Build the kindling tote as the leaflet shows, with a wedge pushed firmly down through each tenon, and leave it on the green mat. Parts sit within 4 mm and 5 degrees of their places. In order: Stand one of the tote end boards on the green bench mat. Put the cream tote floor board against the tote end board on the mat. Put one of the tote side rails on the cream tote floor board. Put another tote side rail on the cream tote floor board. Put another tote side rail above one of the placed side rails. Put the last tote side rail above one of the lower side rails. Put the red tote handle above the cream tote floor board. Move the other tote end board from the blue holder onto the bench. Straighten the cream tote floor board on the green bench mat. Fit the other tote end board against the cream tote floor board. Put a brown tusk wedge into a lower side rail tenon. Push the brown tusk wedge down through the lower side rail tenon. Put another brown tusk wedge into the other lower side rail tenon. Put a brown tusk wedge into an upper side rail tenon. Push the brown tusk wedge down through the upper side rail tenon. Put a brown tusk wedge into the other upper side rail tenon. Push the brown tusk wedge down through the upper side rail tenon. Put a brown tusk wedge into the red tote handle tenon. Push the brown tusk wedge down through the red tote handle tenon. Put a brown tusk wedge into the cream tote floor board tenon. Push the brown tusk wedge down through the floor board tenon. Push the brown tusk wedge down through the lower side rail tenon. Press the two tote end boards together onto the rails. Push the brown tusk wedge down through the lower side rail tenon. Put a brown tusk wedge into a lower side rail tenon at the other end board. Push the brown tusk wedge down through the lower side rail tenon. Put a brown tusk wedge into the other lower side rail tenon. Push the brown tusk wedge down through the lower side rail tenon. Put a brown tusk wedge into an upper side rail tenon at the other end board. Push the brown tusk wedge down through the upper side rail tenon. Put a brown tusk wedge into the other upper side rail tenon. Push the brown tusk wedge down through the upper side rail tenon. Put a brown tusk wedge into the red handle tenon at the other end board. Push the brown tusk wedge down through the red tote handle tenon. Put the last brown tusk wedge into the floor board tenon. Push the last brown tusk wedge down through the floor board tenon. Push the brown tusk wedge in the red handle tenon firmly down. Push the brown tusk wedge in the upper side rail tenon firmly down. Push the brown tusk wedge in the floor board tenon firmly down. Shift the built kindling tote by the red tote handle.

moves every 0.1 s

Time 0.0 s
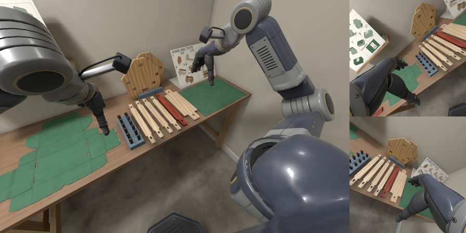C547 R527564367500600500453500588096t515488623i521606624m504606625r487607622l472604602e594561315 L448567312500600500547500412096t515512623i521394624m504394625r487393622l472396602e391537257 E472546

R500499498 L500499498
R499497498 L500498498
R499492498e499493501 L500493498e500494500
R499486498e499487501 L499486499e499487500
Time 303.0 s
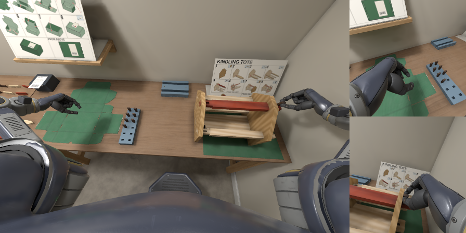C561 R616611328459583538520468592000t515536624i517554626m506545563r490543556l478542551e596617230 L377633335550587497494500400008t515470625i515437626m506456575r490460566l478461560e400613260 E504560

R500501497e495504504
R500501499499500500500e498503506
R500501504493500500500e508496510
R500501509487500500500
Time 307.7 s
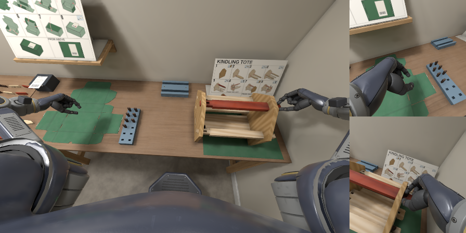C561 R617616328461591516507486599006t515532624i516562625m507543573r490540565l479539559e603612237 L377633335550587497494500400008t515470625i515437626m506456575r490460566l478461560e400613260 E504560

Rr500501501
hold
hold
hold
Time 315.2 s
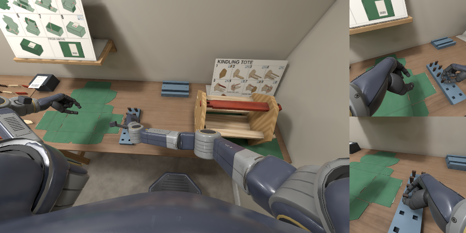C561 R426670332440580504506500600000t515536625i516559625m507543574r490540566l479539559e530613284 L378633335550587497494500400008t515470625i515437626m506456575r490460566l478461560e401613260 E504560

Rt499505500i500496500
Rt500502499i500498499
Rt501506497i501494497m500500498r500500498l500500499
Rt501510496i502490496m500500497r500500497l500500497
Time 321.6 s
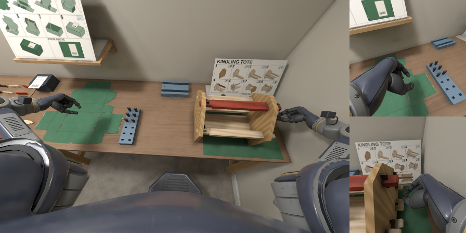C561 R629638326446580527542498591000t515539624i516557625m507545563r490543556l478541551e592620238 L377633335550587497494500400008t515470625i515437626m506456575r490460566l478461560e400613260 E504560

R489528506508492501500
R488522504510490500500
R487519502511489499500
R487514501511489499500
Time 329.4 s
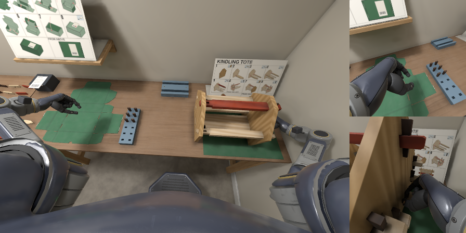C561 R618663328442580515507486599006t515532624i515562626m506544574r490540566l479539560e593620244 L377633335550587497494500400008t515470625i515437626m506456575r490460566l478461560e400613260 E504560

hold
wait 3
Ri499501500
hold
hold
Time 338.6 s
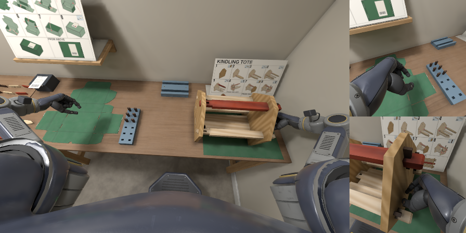C561 R616650318441579485508524597006t515532624i515562626m506544574r490540566l479539560e599615241 L377633335550587497494500400008t515470625i515437626m506456575r490460566l478461560e400613260 E504560

R501504498
R501505498
R500506499
R500505499
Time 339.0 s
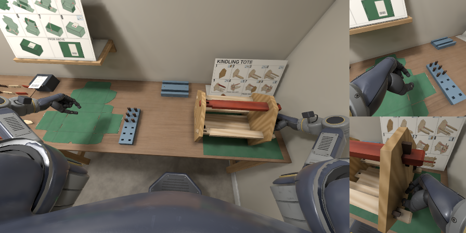C561 R617652318441579485508524597006t515532624i515562626m506544574r490540566l479539560e599616241 L377633335550587497494500400008t515470625i515437626m506456575r490460566l478461560e400613260 E504560

R500505499
R500505499
R500505499500499499500
R500505499
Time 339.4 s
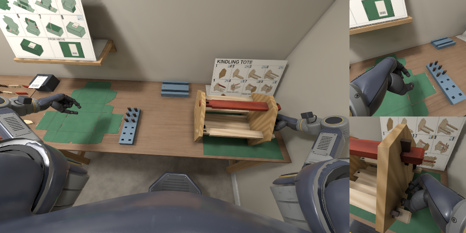C561 R617653318442580485507524597007t518531624i515562626m506544574r490540566l479539560e599616242 L377633335550587497494500400008t515470625i515437626m506456575r490460566l478461560e400613260 E504560

R499505499500500500500t496501501
Rt495501500
hold
hold
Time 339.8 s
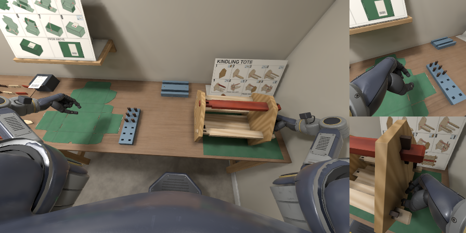C561 R617655318442580484508524597007t514531625i515562626m506544574r490540566l479539560e598616241 L377633335550587497494500400008t515470625i515437626m506456575r490460566l478461560e400613260 E504560

hold
hold
Rt500501500
Rt501500500
hold
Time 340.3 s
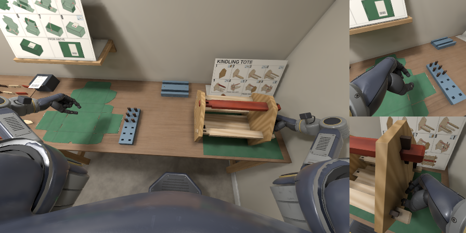C561 R617654318442580485508524597007t514531624i515562626m506544574r490540566l479539560e598616241 L377633335550587497494500400008t515470625i515437626m506456575r490460566l478461560e400613260 E504560

Rt501500500
R500500499
hold
R500501499
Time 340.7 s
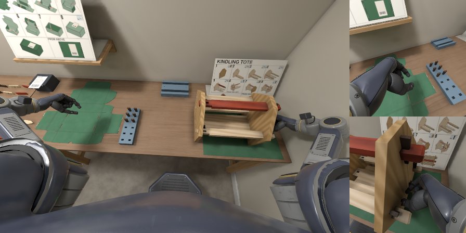C561 R617655318442580485508524597007t515531624i515562626m506544574r490540566l479539560e598616241 L377633335550587497494500400008t515470625i515437626m506456575r490460566l478461560e400613260 E504560

R500502499
R500502499
R500502499
hold
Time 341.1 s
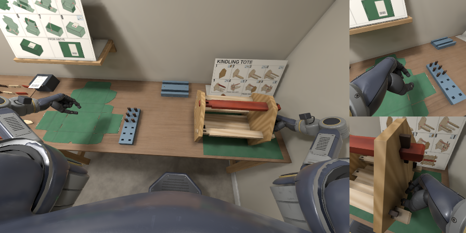C561 R617655318442580485508524597007t516531624i515562626m506544574r490540566l479539560e598616242 L377633335550587497494500400008t515470625i515437626m506456575r490460566l478461560e400613260 E504560

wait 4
Rt498501500
hold
hold
hold
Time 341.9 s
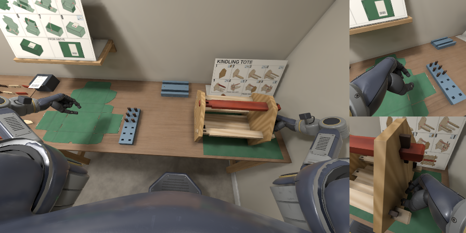C561 R617655318442580485508524597007t516531625i515562626m506544574r490540566l479539560e598616242 L377633335550587497494500400008t515470625i515437626m506456575r490460566l478461560e400613260 E504560

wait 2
Rt498502499
hold
Rt497502499
hold
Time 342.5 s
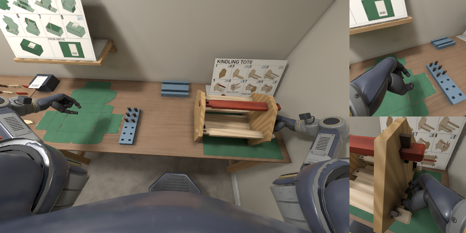C561 R617655318442580485508524597007t515531624i515562626m506544574r490540566l479539560e598616242 L377633335550587497494500400008t515470625i515437626m506456575r490460566l478461560e400613260 E504560

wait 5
Rt497502500
hold
hold
hold
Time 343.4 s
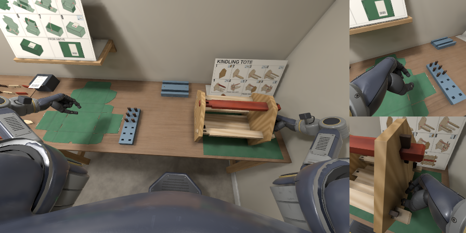C561 R617655318442580485508524597007t515531625i515562626m506544574r490540566l479539560e598616242 L377633335550587497494500400008t515470625i515437626m506456575r490460566l478461560e400613260 E504560

hold
hold
hold
hold
hold
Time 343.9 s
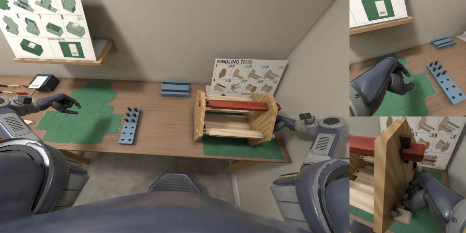C561 R617655318442580485508524597007t515531625i515562626m506544574r490540566l479539560e598616242 L377633335550587497494500400008t515470625i515437626m506456575r490460566l478461560e400613260 E504560

hold
hold
hold
R500500499t497501499i500501500 L508501499
R501497499 L517502500
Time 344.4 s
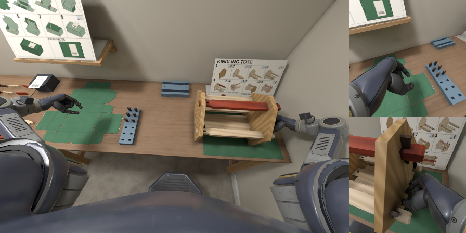C561 R617655318442580484507524597007t514531624i515562626m506544574r490540566l479539560e598616242 L380634335550587497494500400008t515470625i515437626m506456575r490460566l478461560e401613260 E504560

R502492499t498500499 L530504501500500499500
R503488500501501500500 L541506501500500498500
R505490502502503498500t501499500 L548508501500500498500
R508495505503504496500t502499501 L549508501500500498500
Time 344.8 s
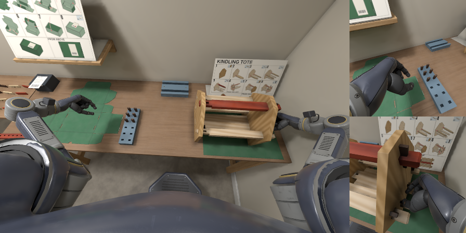C561 R619651319443581488511522597007t513531624i515563626m506544574r490540566l479539560e598616241 L398637336552586497494500400008t515470625i515437626m506456575r490460566l478461560e411621257 E504560

R510501508504506495500e500500497 L549508501500500498500
R511506511506507495500 L549509501500500498500
R510510512507506496500t501500500 L550509501500500497500
R507512513506503498500 L550508502
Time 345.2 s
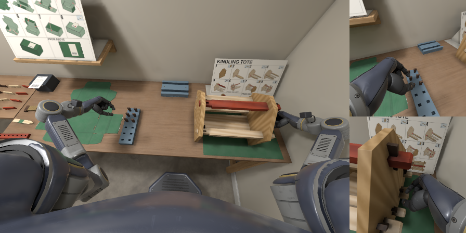C561 R623654325448585500520513597008t515531624i515563626m506544574r490540566l479539560e597617241 L420641337554584497494500400008t515470625i515437626m506456575r490460566l478461560e425628254 E504560

R502512514507500500500 L549509502500501498500
R497512513508497501500 L549509501500501498500
R491510512507494503500 L549508501500500498500
R487505510507492504500 L549508501500500498500
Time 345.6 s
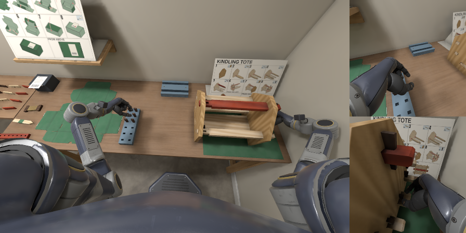C561 R621659331444583505514503599008t515531624i515563626m506544574r490540566l479539560e597617245 L443645338557582496493500400008t515470625i515437626m506456575r490460566l478461560e438631249 E504560

R489502507505493503500 L548509501500500498500
R492501504503496502500 L549509500500500497500
R495499501501498501500 L549509500
L548509501500500498500
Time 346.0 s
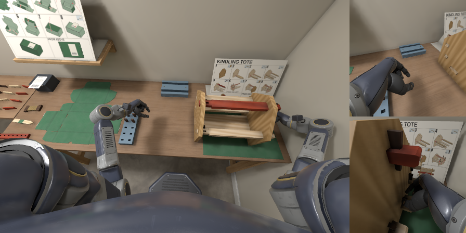C561 R618660333442581505508500600008t515531624i515563626m506544574r490540566l479539560e597616247 L465649339559581496493500400008t515470625i515437626m506456575r490460566l478461560e447631243 E504560

L548509500500500498500
L548509500500500498500
L548509501501500498500
L548509501501500498500
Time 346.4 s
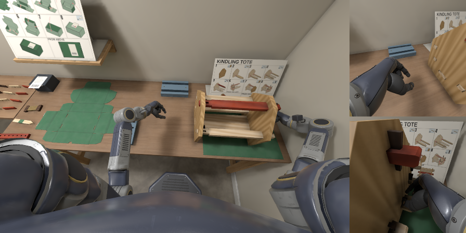C561 R618660333442581505508500600008t515531624i515563626m506544574r490540566l479539560e597616247 L487653339561579496493500400008t515470625i515437626m506456575r490460566l478461560e449631240 E504560

L549509500500500498500
L548509500500500498500
L544508500500500498500
L539507500501499498500e484500517
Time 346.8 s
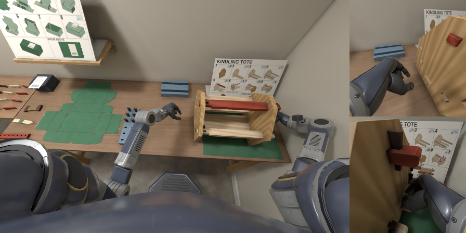C561 R618660333442581505508500600008t515531624i515563626m506544574r490540566l479539560e597616247 L508657340563577495492500400008t515470625i515437626m506456575r490460566l478461560e444631244 E504560

L533506500501499498500e485499519
L526506500
L524504500500500499500
L521503500500500499500
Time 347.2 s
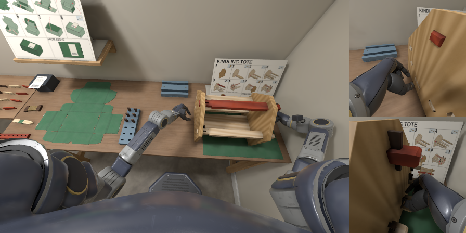C561 R618660333442581505508500600008t515531624i515563626m506544574r490540566l479539560e597616247 L521660340564576495493500400008t515470625i515437626m506456575r490460566l478461560e439631252 E504560

L515503499
L509502499500500499500
hold
hold
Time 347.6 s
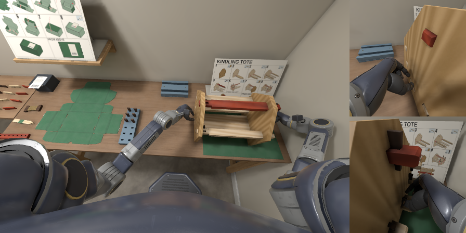C561 R618660333442581505508500600008t515531624i515563626m506544574r490540566l479539560e597616247 L525660340565576495493500400008t515470625i515437626m506456575r490460566l478461560e438630256 E504560

hold
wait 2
R498499499 L498500499
L497500499
L498500499
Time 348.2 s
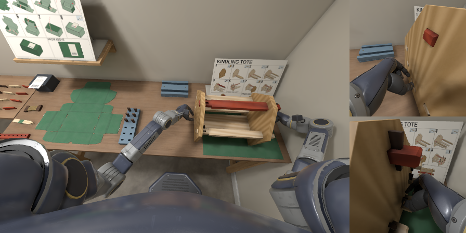C561 R618660333442581505508500600008t515531624i515563626m506544574r490540566l479539560e597616247 L524661340565576495493500400008t515470625i515437626m506456575r490460566l478461560e438630256 E504560

hold
hold
L500499499
L502499499
R498499499 L505499498
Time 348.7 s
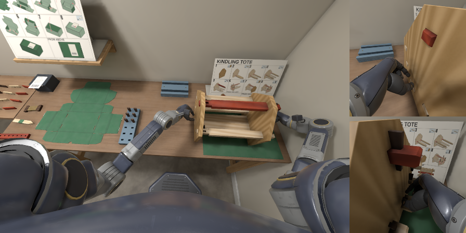C561 R618660333442581505508500600008t515531624i515563626m506544574r490540566l479539560e597616247 L526661340565576495493500400008t515470625i515437626m506456575r490460566l478461560e438630257 E504560

R496499500 L506499498501499500500
R494499500 L505499499
R491499499 L503499499
R488499499 L501499499500500500500
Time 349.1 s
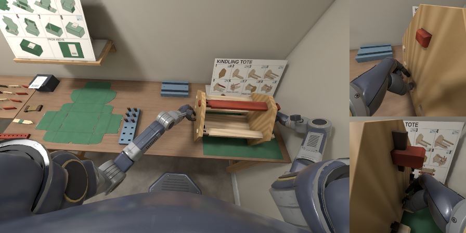C561 R616660333442582505509500600008t514531624i515563626m506544574r490540566l479539560e595617246 L527660340565576496494500400008t514470625i515437625m506456575r490460566l478461560e438630258 E504560

R483499500t501499500
R480499501
R480499501 Li500499500
R481499500
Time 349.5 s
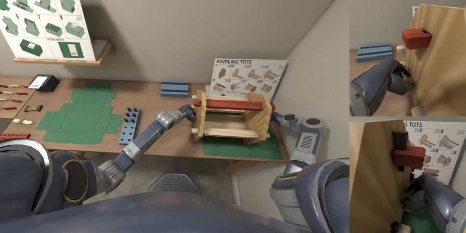C561 R610660334443582505509500600008t514531624i515563626m506544574r490540566l479539560e592620245 L527660340565576496494500400008t514470625i515437625m506456575r490460566l478461560e438630258 E504560

R484499500t502499501 Lt502499500
R487499500
R489499500
R489500500i500500499
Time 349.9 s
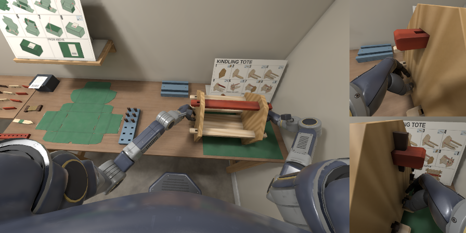C561 R607659334443582505509500600008t514531625i515564626m506544574r490540566l479539560e589621244 L527661340564576496494500400008t514470625i515437625m506456575r490460566l478461560e438630258 E504560

R490500500t503498500 Li500498500
Lt503498499
Rt504498500i500499500
Rt503500500i500501500
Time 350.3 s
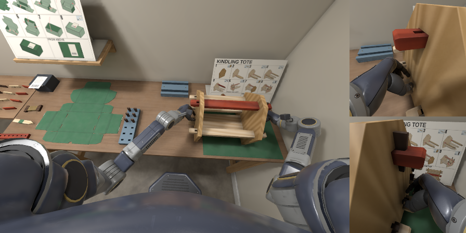C561 R607660334443582505509500600009t514530624i515564625m506544574r490540566l479539560e589622244 L527661340564576496494500400008t514470624i515437625m506456575r490460566l478461560e438630258 E504560

Rt502505499i500497499m500500499r500500499l500500499
Rt502510498i501493498m500500497r500500497l501500497 Lt502495499i501503499m500500498r500500499l500500499
Rt503513497i502490497 Lt502491498i501507498m500500497r500500497l501500497
Ri502489497m500500497r500500497l501501497 Lt502490498i502509498m500500497
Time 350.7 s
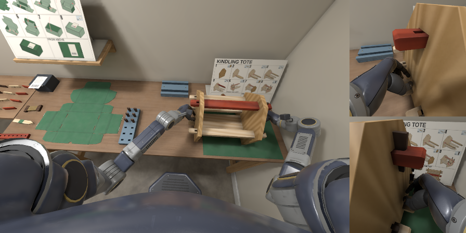C561 R606660334443582505509500600000t515540622i515562624m507544572r490540564l479539557e589622244 L527661340564576496494500400002t515465623i516439624m506456573r490460564l479461558e438630258 E504560

Rt501504499i501491498m500500497r500500497l501501497 Lm500500497r500500497l501499497
Rt501499500i501494499m500500497r500500497 Li501507498m500500497r500500497l501500497
Rt500496501i500496499m500500497r500500497l500500498 Lt500501500i500504499m500500497r500500497
Rt500494502i500498500m500500497r500500497l500500498 Lt500504501i500502500m500500497r500500497l500500498
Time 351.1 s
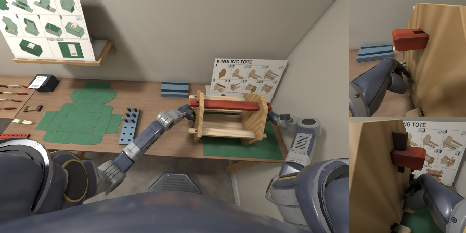C561 R606660334443582505509500600000t515540622i516561624m507544568r490540560l479540554e588622243 L527661340564576496494500400000t515460622i516441624m506456569r490460561l479461555e438630258 E504560

Rt500494502i500499500m500500497r500501498l500501499 Lt500505501i500501500m500500497r500499498l500499498
R493499498t500494501i500499500m500500499r500502500l500501500 Lt500505501i500499500l500499499
Ri500499500m500499502r500501502l500500502 Lt500504501m500501500r499499501l500500501
Rt501496501i500499500m500499503r499500503l500499503 Lt500504501i500499500m500500502r499499502l500500502
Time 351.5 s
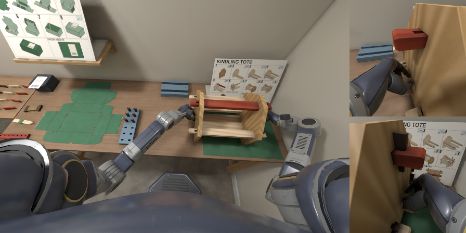C561 R606659334443582505509500600004t514534623i515562625m507544567r490541560l479540554e589622244 L527661340564576496494500400002t515465623i516439625m506456567r490459560l479460554e438630258 E504560

Ri500499500m500500504 Lm500500503r500500503l500501502
Rr500500502l500500502 Li500499501m500500503l500501502
Rt501498501i500499500m499500503r500500502 Lm500500503r500500502
Rl501500502 Ll501500502
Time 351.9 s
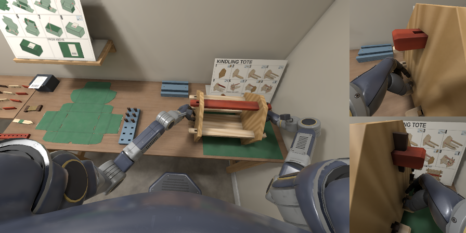C561 R606659334443582505509500600005t514533624i515562625m507544571r490541563l478540557e589622244 L527661340564576496494500400004t514467623i516439625m507456571r490460563l478461557e438630258 E504560

Ri500500499 Lt501502501r500500501
Rm500500501r500500501 Li500498500m500500501r500500501
hold
Ri500499500m500500501 Lr500500501
Rt501501500i500497500
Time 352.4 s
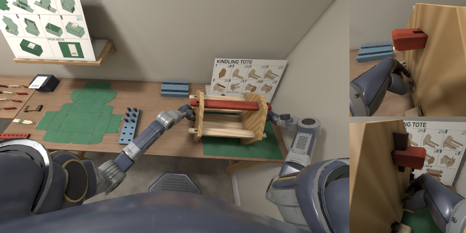C561 R606659334443582505509500600005t514533624i515563625m506543573r490541564l479540558e589622244 L527661340564576496494500400005t514468624i516439625m507456572r490459564l479461558e438630258 E504560

Rm500500498r500500499l500500499 Lm500500501
Rr500500498l500500498
Rt501500500m500500498
Ri500499500
Rt501499500 Ll500500501
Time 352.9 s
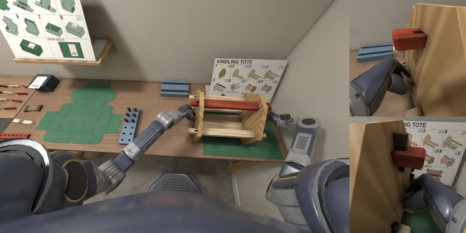C561 R606659334443582505509500600005t514533624i515562625m506543571r490541562l479540556e589622244 L527661340564576496494500400005t514468624i516439625m507456573r490459565l479461558e438630258 E504560

Rm500500501r500500501l500500501
Rt501498500
hold
Rm500500501r500500501l501500501
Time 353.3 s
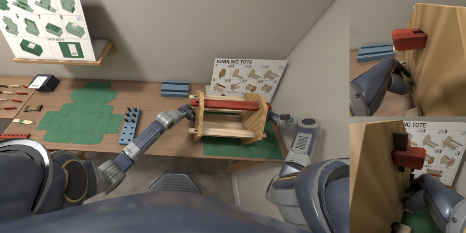C561 R606659334443582505509500600006t514532624i515562625m506543571r490541563l478540557e589622244 L527661340564576496494500400005t514468624i516439625m507456573r490459565l479461559e438630258 E504560

Ri501500500
Ri500501500m500500501r500500501
Rl500500501
Ri500499500m500500501
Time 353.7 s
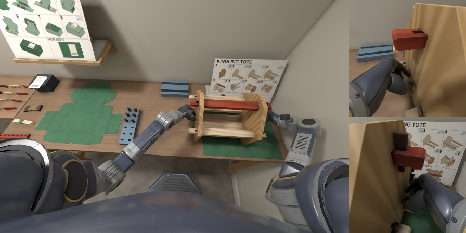C561 R606659334443582505509500600006t514532624i515563625m506543572r490540564l479539558e589622244 L527661340564576496494500400005t514468624i516439625m507456573r490459565l479461559e438630258 E504560

Rt501501500
Ri500498500m500500499r500500499l500500499
hold
Rt501500500
Ri500499500
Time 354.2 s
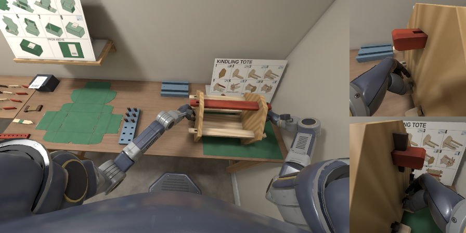C561 R606659334443582505509500600005t514532624i515562625m507543572r490540564l478539558e589622244 L527661340564576496494500400005t514468624i516439625m507456573r490459565l479461559e438630258 E504560

hold
hold
Rm500500501r500500501
Rt501499501l500500501
Ri500500499
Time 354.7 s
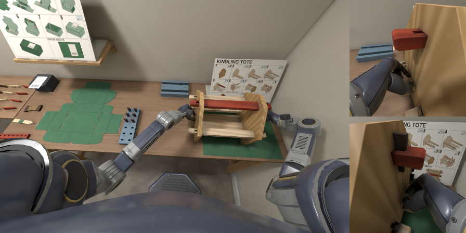C561 R606659334443582505509500600005t514532624i515562625m507543572r490540564l478539558e589622244 L527661340564576496494500400005t514468624i516439625m507456573r490459565l479461559e438630258 E504560

Rt501499500
hold
hold
Rt501501500i500497500
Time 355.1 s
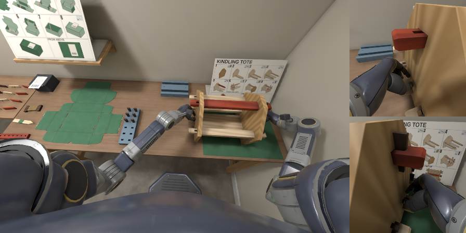C561 R606660334443582505509500600006t514532624i515563625m507543573r490540565l478539559e589622244 L527661340564576496494500400005t514468624i516439625m507456573r490459565l479461559e438630258 E504560

Rt502506499i501493499m500500498r500500498l501500498
Rm500500497r500500497
Rt502504499i501495499m500500497l501501497
Rt501499500i501497499m500500497r500500497
Ri500498500r500501498l500501498
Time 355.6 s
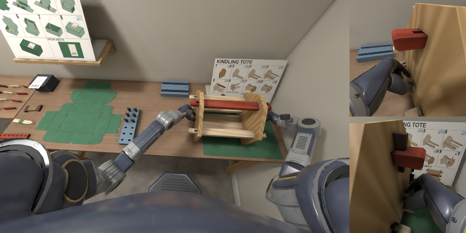C561 R606659334443582505509500600001t515536623i515562625m507543569r490541561l479540555e589622244 L527661340564576496494500400005t514468624i516439625m507456573r490459565l479461559e438630258 E504560

Rt500497501i500499500l500500499
Rt500497501m500500501r500500501l500500501
Rt500497501m500500502r500500502l500499502
Ri500500499m500500503r500500502
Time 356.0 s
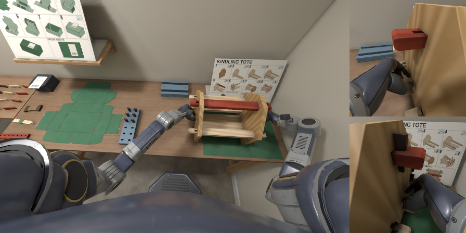C561 R606659334443582505509500600004t514534624i515562625m507543569r490541562l479540556e589622244 L527661340564576496494500400005t514468624i516439625m507456573r490459565l479461559e438630258 E504560

Rt501498501r500500502l500499502
Rt501498500m499500502
Rr500500502
Ri500499500
Rt501502500i500496500
Rt502506499i501492499m500500498r500500497l501501498
